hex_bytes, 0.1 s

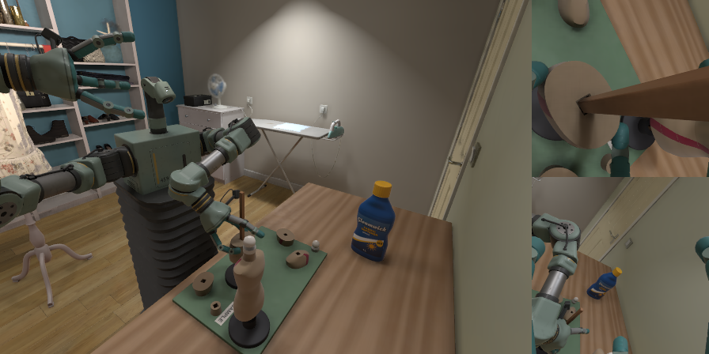R -282 32 555, 81 7 58, 58 -20 -79, 142, tips 0 -82 147, 71 41 147, -71 41 147. L -56 476 595, 69 71 -14, 62 -68 -38, 107, tips 0 84 146, 68 -38 145, -20 -12 147. Base. Camera 647, 1 40 92, 100 -3 0

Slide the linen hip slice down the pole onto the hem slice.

8008008008008008000008008008008008008008008008008008008008008008003638008008007F380D80D80D80D800800800800
